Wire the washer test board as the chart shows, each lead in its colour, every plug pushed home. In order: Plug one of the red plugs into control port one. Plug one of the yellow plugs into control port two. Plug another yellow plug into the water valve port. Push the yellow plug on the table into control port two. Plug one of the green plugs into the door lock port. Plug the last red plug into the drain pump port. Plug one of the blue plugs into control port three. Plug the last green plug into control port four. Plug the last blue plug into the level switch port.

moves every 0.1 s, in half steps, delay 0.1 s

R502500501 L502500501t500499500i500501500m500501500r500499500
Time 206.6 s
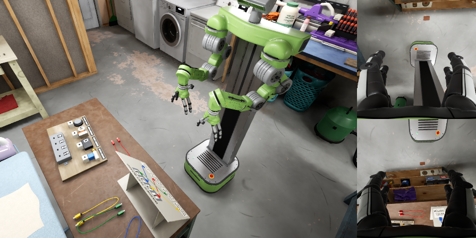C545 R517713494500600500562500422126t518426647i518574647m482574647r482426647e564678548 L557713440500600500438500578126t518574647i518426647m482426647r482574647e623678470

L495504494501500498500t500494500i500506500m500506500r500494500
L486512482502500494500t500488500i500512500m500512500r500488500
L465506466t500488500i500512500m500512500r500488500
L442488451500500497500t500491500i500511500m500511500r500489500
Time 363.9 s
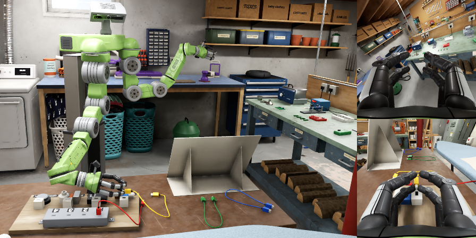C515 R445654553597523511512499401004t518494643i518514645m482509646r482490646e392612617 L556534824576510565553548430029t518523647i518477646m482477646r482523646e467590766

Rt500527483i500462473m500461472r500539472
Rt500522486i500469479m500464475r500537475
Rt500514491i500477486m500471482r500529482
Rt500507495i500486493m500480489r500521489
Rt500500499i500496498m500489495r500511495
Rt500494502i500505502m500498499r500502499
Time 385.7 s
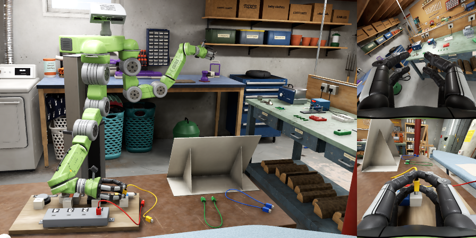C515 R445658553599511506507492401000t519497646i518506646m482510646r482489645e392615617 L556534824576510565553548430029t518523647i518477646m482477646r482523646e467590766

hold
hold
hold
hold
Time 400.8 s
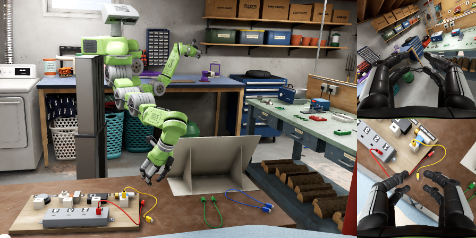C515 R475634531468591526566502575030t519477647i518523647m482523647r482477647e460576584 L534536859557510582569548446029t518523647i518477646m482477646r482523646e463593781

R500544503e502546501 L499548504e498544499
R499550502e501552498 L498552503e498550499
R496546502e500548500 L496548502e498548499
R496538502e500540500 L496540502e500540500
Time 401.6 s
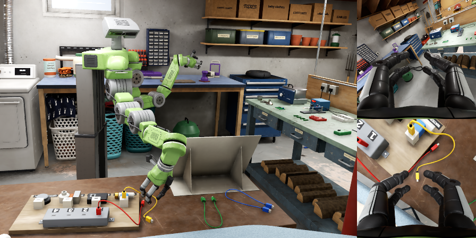C515 R476654531468591525566502575030t519477647i518523647m482523647r482477647e460595584 L534557859557510582569548446029t518523647i518477646m482477646r482523646e462611780

R499534502e501536498 L498536503e502536501
R499534502e502538501 L498536503e500536500
R498534503e502538501 L496536502e500536500
R498528503e502532501 L496530502e504532501
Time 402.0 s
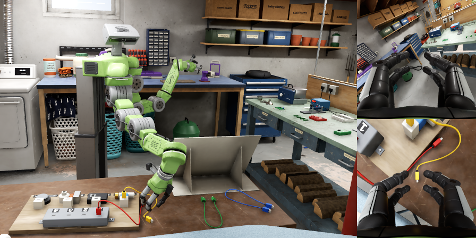C515 R476662531468591525566502575030t519477647i518523647m482523647r482477647e460603584 L534565859557510582569548446029t518523647i518477646m482477646r482523646e462619780

R498516503e501520498 L498518503e506522505
Le504508501
Re501502498 Le502500501
hold
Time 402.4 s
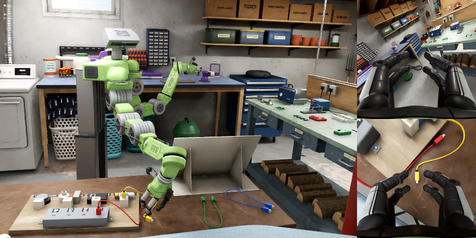C515 R476663531468591525566502575030t519477647i518523647m482523647r482477647e460605584 L534566859557510582569548446029t518523647i518477646m482477646r482523646e463622781

hold
hold
R495506503t500501500i500499500m500498500r500502500
R492516507501500498500t500509497i500488496m500488496r500512496
R489524511t500503500i500497500m500497500r500503500
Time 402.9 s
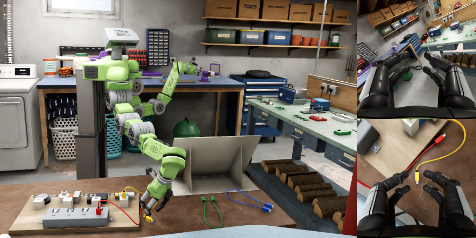C515 R475666532468591526566501575021t519481646i518518645m482517645r482483645e459607584 L534566859557510582569548446029t518523647i518477646m482477646r482523646e463622781

R487530513501500498500t500506498i500491497m500491497r500509497
R486532512t500513495i500481492m500481492r500519492
R486530512t500499501i500502501m500503501r500497501
R490524510
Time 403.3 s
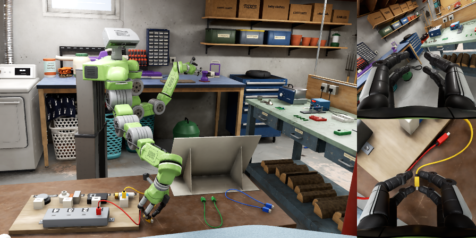C515 R472672534469591526566501575000t519490643i518506641m482506641r482493641e457614586 L534566859557510582569548446029t518523647i518477646m482477646r482523646e463622781

R493518509t500495503i500508505m500507505r500493505
Rt500503501i500499502m500505505r500498503
R492516507i500497501m500506506r500503501
Rt500502500i500499500m500509506r500501500
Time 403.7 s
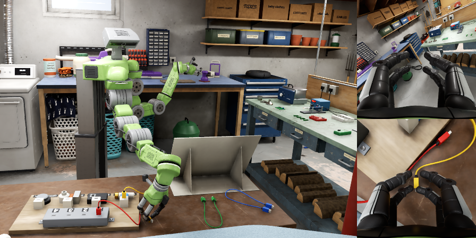C515 R473672534470592525566501576011t519486646i518513647m482505641r482486646e457615587 L534566860557510582569548446029t518523647i518477646m482477646r482523646e463622781

Rt500506498i500490496m500500503r500510496
Rt500513494i500480490m500490498r500521490
Rt500516492i500476488m500486495r500525488
Rt500507497i500490495m500494499r500516493e501478496
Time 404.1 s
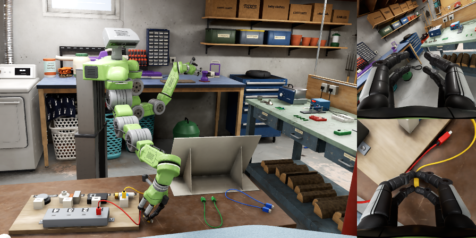C515 R472673534470592525566501575000t519493644i518504642m482501639r482491645e457615587 L534566859557510582569548446029t518523647i518477646m482477646r482523646e463622781

R495514506t500501500i500499500m500504504r500507498
R498514506501500498500t500497501i500504502m500509506r500501500
R500514503498500496500t500497501i500504502
R503514500496500492500t500496502i500508503m500515508r500497501
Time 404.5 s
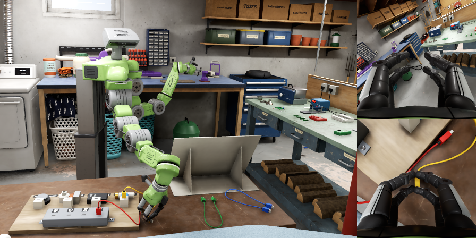C515 R472673534471593523566501575000t519490645i518506644m482501639r482489646e456617588 L534566860557510582569548446029t518523647i518477646m482477646r482523646e463622781

R503514500491500488500i500506503m500517510r500498501
R503514500488500483500m500519510r500499501
R500514500485500480500m500520510
R498506499480500477500m500507503r500501500
